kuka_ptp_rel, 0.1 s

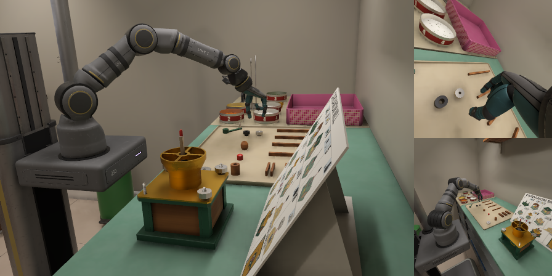R joints -48 47 -9 68 -4 30 18, 519 405 895, -2 -1 -100, 88 48 -2, 24, tips 13 14 105, 13 65 105, 5 36 62. Torso joints 509. Base. Camera 710 -876 1203, -28 92 -29, 96 27 -6

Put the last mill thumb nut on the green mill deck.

PTP_REL {A1 -0.04, A2 2.09, A3 0.52, A4 -2.05, A5 -0.09, A6 -0.22, A7 -0.48}
GRIP(24.3)
